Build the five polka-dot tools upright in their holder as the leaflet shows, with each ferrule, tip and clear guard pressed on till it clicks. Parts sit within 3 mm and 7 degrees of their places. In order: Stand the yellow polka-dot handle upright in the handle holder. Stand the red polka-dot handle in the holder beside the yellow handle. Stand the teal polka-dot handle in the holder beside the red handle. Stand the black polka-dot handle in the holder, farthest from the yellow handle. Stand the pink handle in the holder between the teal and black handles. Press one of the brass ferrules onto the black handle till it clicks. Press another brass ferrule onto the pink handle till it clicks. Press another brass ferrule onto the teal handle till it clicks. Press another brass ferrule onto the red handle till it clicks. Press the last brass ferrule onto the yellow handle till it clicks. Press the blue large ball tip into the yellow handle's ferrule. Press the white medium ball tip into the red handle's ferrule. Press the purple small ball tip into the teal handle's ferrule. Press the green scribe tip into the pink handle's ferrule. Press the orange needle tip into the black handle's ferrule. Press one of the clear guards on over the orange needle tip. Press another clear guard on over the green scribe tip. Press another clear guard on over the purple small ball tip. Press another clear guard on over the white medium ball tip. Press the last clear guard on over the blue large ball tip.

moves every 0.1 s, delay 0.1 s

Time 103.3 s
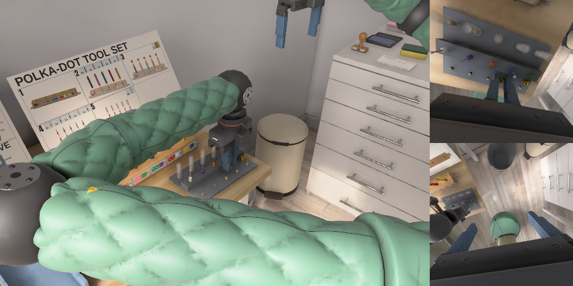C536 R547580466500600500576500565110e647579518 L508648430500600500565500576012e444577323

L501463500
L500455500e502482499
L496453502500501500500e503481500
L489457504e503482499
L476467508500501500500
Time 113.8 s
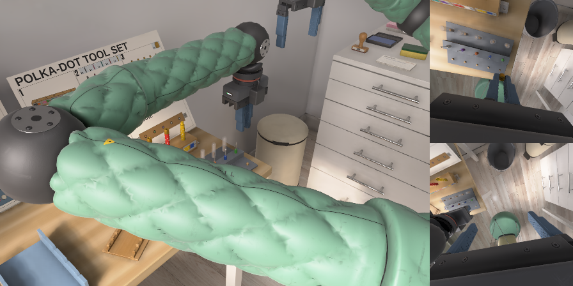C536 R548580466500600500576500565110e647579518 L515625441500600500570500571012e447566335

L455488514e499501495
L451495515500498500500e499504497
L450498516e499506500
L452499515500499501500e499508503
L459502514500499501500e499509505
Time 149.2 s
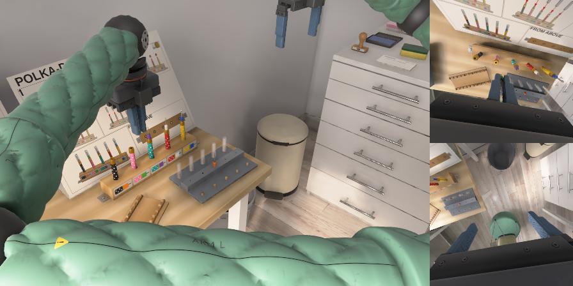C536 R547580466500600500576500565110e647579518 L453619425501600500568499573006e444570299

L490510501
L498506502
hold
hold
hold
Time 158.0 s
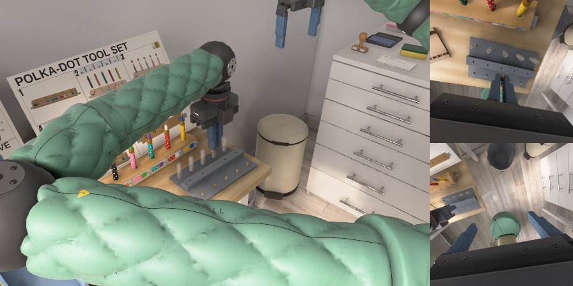C536 R547580466500600500576500565110e647579518 L498631431500600500572500570006e444572317

L477464492500498500500
L462476488
L451486484500498500500
L448495482e499507473
L446498482500499501500e500506474
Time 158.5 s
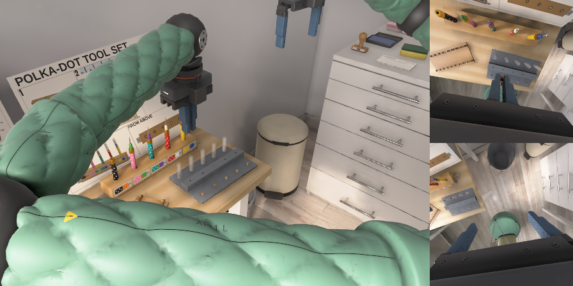C536 R547580466500600500576500565110e647580518 L480618425501600500570499572006e444568306

L445498482500498501500e500508475
L445498483e500510479
L445498482e501506482
L452501485500499501500
L459503489
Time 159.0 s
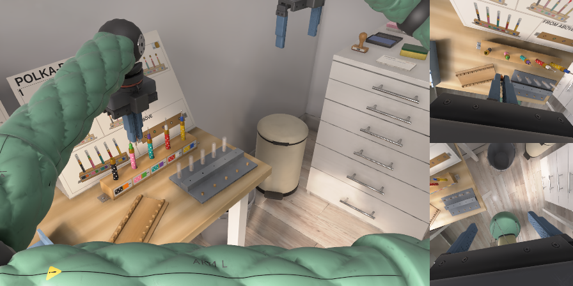C536 R547580466500600500576500565110e647580518 L451618416500600500568500573006e444571291

L470508494
L483511499
L493509502
hold
L502499500
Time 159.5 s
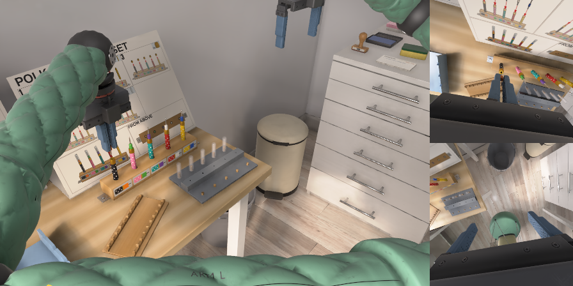C536 R547580466500600500576500565110e648580518 L440623415500600500568500574006e444574288

L502498499
hold
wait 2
L501499500
L501501500
L501503500
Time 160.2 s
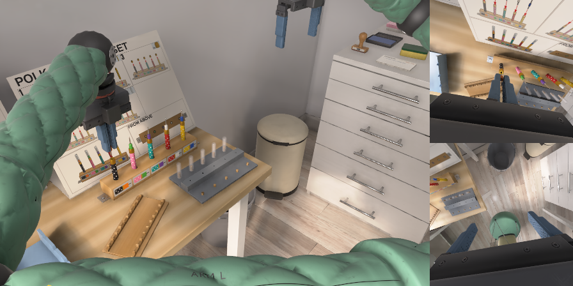C536 R547580466500600500576500565110e647580518 L440623415500600500568500574006e444574288

L502504500499500500500
L502504500
L501504500
L501504499
L501504499
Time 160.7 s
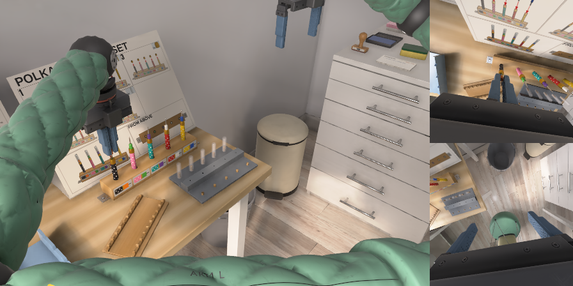C536 R547580466500600500576500565110e647580518 L440626415500600499568501574006e444575288

L501504500
L501505500
L501506500
L501506500
L502507500
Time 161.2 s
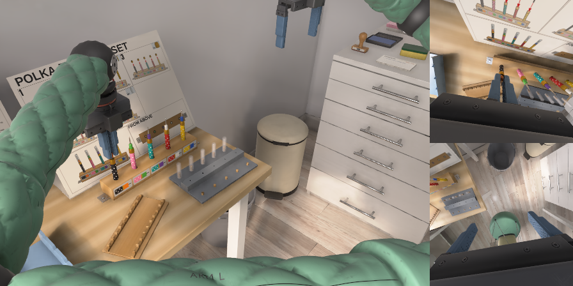C536 R547580466500600500576500565110e647580518 L440628415500600499568500574006e444576288

L501508500
L501507500
hold
hold
L501502500
L501499500500500500514e499499507
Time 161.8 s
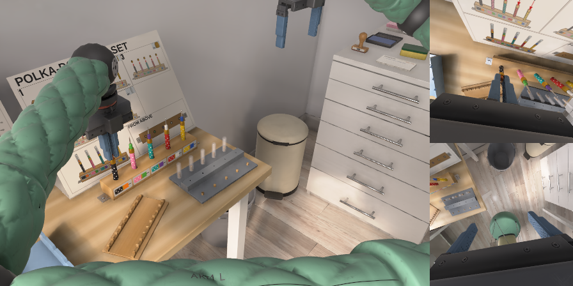C536 R547580466500600500576500565110e647580518 L440629415500600500568500574006e444576288

L501499500500500500511e499499507
Le499500507
hold
L502495500
L502489500
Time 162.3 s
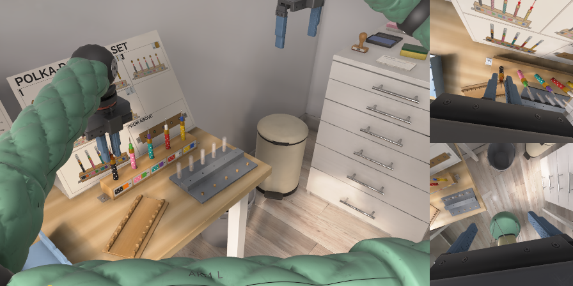C536 R547580466500600500576500565110e648579518 L440629415500600499568500574017e444576288

L501483500
L502476500
L504473500500501500504
L512477503e500491510
L522483506500502500500
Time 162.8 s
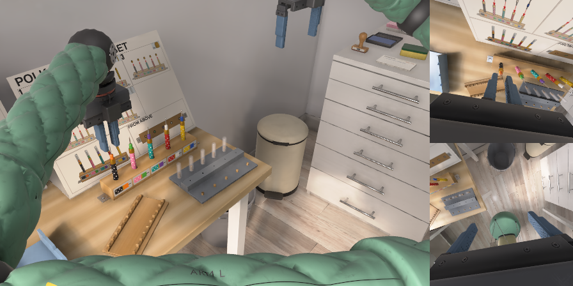C536 R547580466500600500576500565110e648579518 L440621415500600500568500573017e444573289

L535490510
L545494512500502500500
L551497514500502500500e498497522
L550499513500502500500e499494524
L546505512500502500500
